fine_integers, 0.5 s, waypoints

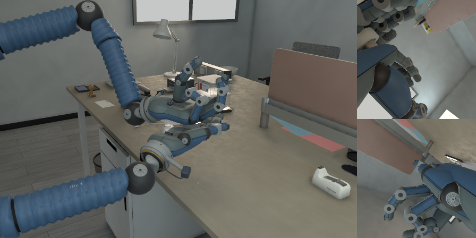R 833 333 353, 18 49 85, 25 82 -52, 47, tips 92 165 119, 46 229 155, 8 248 155, -31 234 149. L 851 331 411, 45 -20 87, -83 26 49, 64, tips 26 -30 198, 42 -120 200, 11 -119 199, -18 -65 107. Camera 968 -557 625, -21 91 -37, 97 23 2
83341,33286,35304,-5442,1063,-2934,4710,9213,16540,11851,4643,22856,15455,767,24824,15461,-3058,23355,14879,85120,33148,41125,4711,2722,12218,6408,2624,-2950,19766,4181,-11959,19961,1087,-11939,19928,-1835,-6452,10675

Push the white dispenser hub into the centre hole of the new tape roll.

83743,34006,37171,-4933,1518,-2912,4431,9194,16515,11885,4639,22856,15454,774,24174,16503,-3096,22976,15637,84764,32852,38487,3831,2894,12434,6361,2628,-2947,19765,4179,-11966,19960,1081,-11967,19915,-1836,-6442,10673
